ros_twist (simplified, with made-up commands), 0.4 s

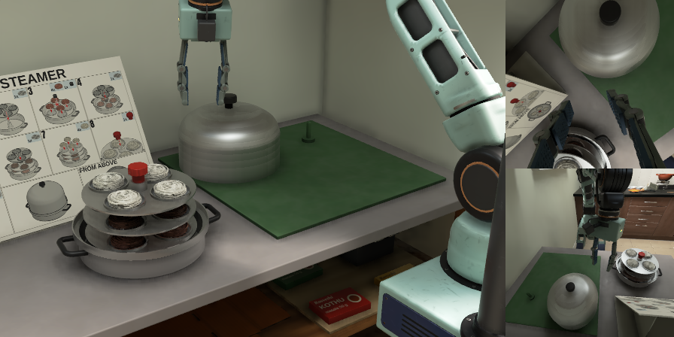R 647 118 217, 16 -4 -99, -46 -89 -4, 56. Base. Camera -507 824 636, 75 -54 -40, -58 -81 0

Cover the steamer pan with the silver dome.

twist: {linear: {x: 0.108, y: -0.177, z: 0.002}, angular: {x: -0.07, y: -0.12, z: 0.65}}
gripper: {position: 0.056}
cmd_vel: {linear: {x: 0.000, y: 0.000}, angular: {z: 0.000}}
